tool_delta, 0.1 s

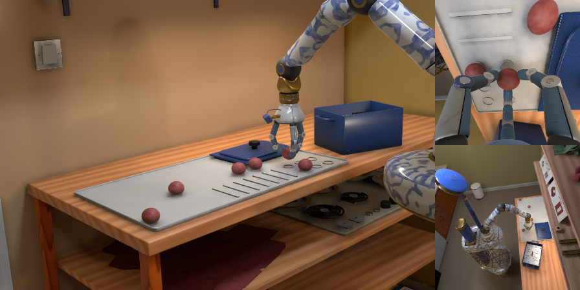R 201 451 1678, 0 100 1, -14 -1 99, 35, tips 0 -25 146, 24 14 146, -20 13 146. Base. Camera 505, -1 25 97, 100 4 0

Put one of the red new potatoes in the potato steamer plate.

R478520465501500498485t500515494i482489492m517490491 B500500500
